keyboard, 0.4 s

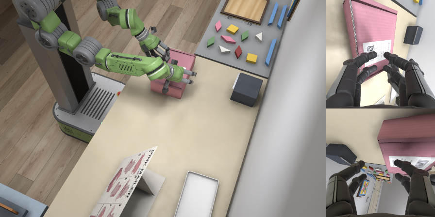R 116 1053 837, 50 73 47, -82 24 51, 67, tips 19 -44 146, 18 39 147, -18 44 147, -18 -44 147. L 30 1050 920, 61 77 -21, 72 -64 -26, 14, tips 18 14 147, 18 -16 146, -18 -16 146, -18 14 147. Base. Camera 1179, 2 85 53, 100 -2 0

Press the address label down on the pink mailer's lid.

R> a11 f21 s28 i4 l2 z5 index 0 1 -1 L> d72 f24 s26 x4 thumb 0 -1 -1 index 0 1 0 middle 0 1 0 ring 0 -1 0
